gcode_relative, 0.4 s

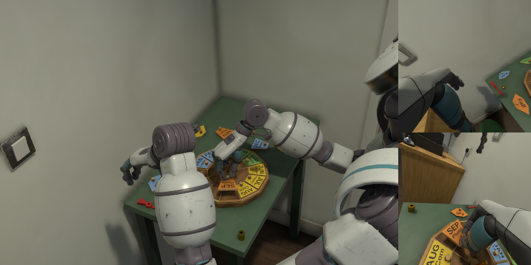R 609 -140 94, -2 9 -100, 65 76 6, 0, tips 21 45 153, 24 73 155, 9 55 79. L 673 189 315, 0 0 -100, -100 0 0, 119, tips 21 14 152, 30 -130 154, 6 -130 154. Base. Camera 45 870 1205, 43 -66 -62, -86 -50 -8

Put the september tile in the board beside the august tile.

T1 G91 G1 X-4.9 Y8.2 Z-21.1 A0.0 B-0.2 C2.3 S0.0
